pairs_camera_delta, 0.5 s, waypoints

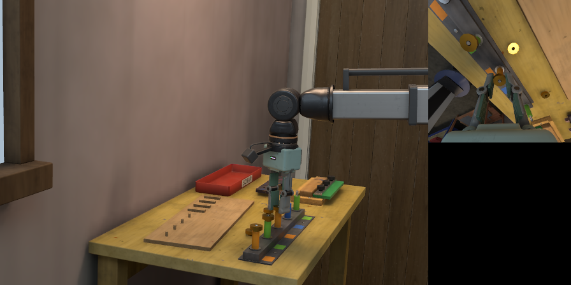R 146 140 1444, -4 98 17, -60 -16 78, 23. Camera 1220, 4 -99 -17

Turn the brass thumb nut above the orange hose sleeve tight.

position x=+0 y=-2 z=+0 rotation rx=-0.1 ry=+1.1 rz=+0.2 grip=+18
